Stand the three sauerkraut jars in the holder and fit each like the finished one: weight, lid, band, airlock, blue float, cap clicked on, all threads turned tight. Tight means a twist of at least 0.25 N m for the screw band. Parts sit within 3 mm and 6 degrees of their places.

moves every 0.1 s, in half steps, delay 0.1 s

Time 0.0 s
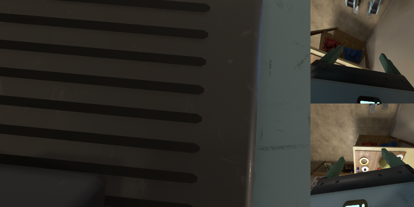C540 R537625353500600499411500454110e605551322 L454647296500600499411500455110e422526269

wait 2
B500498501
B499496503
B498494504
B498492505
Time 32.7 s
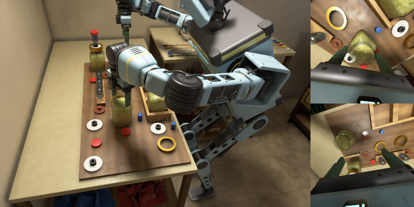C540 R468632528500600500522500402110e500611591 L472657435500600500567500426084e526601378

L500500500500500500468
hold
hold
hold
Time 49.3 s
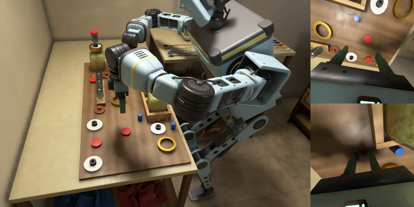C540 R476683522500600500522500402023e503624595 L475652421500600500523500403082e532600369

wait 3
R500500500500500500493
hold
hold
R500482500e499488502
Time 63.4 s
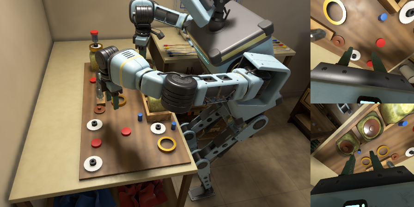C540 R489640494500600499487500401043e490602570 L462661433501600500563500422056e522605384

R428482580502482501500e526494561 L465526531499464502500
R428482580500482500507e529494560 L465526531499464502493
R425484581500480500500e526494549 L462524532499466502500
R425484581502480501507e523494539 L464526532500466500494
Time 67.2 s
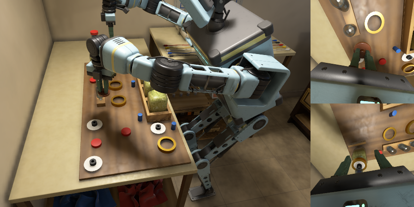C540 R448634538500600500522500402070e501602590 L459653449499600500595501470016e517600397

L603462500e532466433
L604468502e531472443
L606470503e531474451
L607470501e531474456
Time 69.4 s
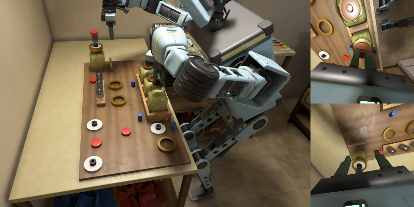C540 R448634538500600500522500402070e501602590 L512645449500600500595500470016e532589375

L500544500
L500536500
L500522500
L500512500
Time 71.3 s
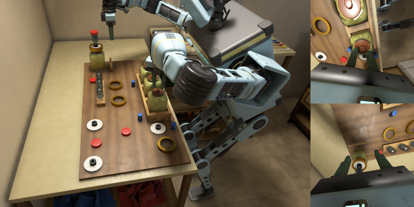C540 R448634538500600500522500402070e501602590 L512646447500600500597500478032e535589371

L506494430500464500504
L506512430500464500500
L504524436500466500505
L503542446500466500500e535520463
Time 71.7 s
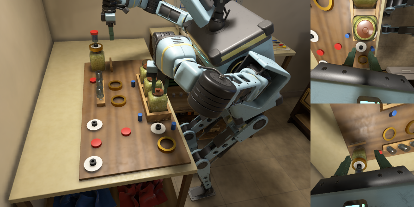C540 R448634538500600500522500402070e501602590 L513646432500600501600500505041e545592359

L503558459498466499500e524522472
L503564472498466499500e513528479
L502570480500464500500e507532485
L500572487500464500500e502532488
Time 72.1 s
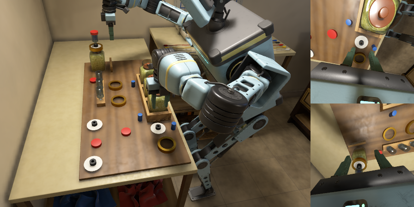C540 R448634538500600500522500402070e501602590 L513660423500600500594500534041e548598354

L501570492500466500500e495532496
L499558496500474500500e494524498
L501546498500482500500e493520502
L500532500
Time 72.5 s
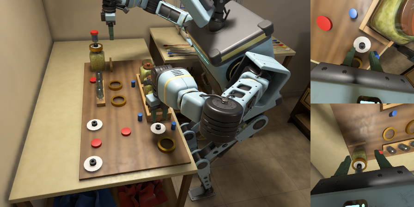C540 R448634538500600500522500402070e501602590 L513673422500600500585500552041e547604354

L500518500
hold
hold
hold
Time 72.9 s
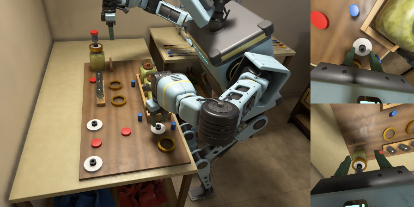C540 R448634538500600500522500402070e501602590 L513676422500600500584500554041e547605354

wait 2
L499516502
L499532502
L500534500
L503526499
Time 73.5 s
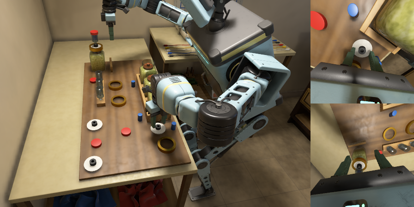C540 R448634538500600500522500402070e501602590 L513680422500600500585499553041e546608354

L500514500
hold
L500500500
L500500500500500500475
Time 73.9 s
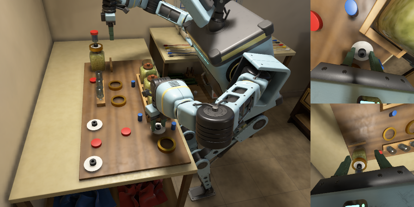C540 R448634538500600500522500402070e501602590 L513683422500600500585500553041e545609354

hold
L500500500
hold
hold
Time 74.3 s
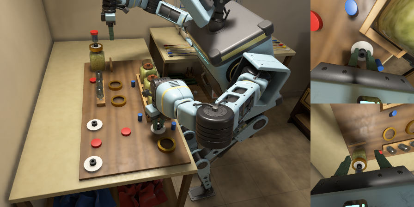C540 R448634538500600500522500402070e501602590 L513683422500600500585500553022e545609354

L500500500500500500493
hold
L500500500500500500504
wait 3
L500482500
L500460500
L500434500
L500414500500504500500e513454500
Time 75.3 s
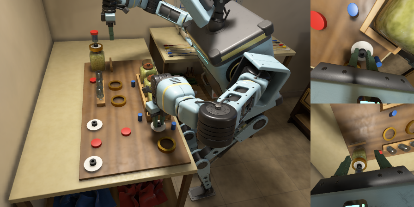C540 R448634538500600500522500402070e501602590 L513675422500600500584500553022e547606354

L500400500500516500500e516444501
L499394502500526500500
L500394506500530500500
L499398516500532500500
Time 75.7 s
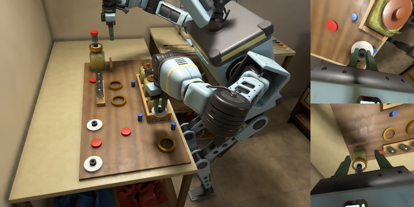C540 R448634538500600500522500402070e501602590 L513649423499600500593500536022e550594354

L497422547500532500500
L495444580498530499500e449456559
L492466594498528499500e442462569
L493478592500528500500e446474569
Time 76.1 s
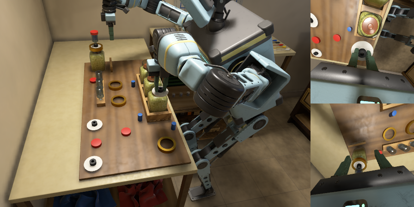C540 R448634538500600500522500402070e501602590 L512638438500600499599500516022e541585366

L495488574502522501500e458484558
L496494551502512501500e472492541
L498508527e484500522
L499520508500502500500
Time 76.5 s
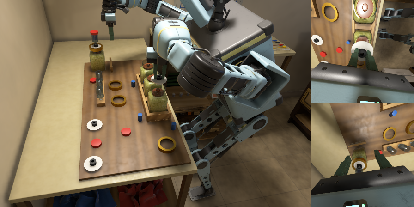C540 R448634538500600500522500402070e501602590 L512637450500600500600500505022e534583375

L500518500
L501512498
hold
hold
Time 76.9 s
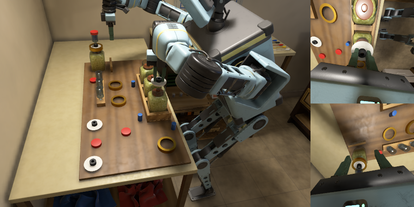C540 R448634538500600500522500402070e501602590 L512640450500600500600500504022e533585375

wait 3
L498506499
L498512499
L500518500
L500520500
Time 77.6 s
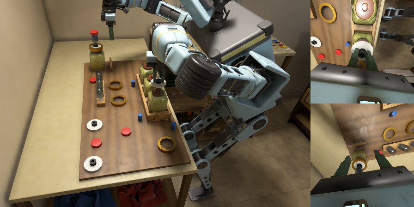C540 R448634538500600500522500402070e501602590 L512642450500600500600500504022e533586375

L500520500
L500518500
L500514500
L500510500
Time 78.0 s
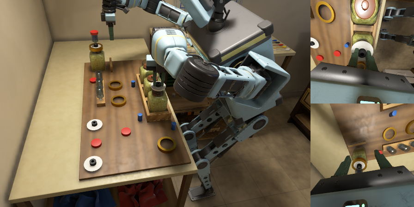C540 R448634538500600500522500402070e501602590 L512646450500600500600500504022e532588375

L500506500
hold
hold
L500502500
L502506501500500500514
